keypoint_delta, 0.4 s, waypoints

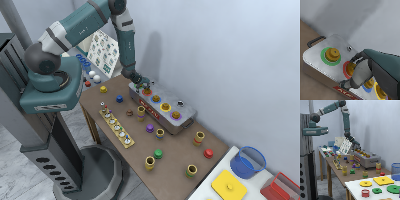R -3 758 821, 0 100 0, 80 0 60, 46, tips 15 8 124, 17 93 125, 7 44 74. Camera 900, 4 72 69, 100 -6 0

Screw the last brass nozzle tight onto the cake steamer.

R513501491503499505498500495i495494499m500499499
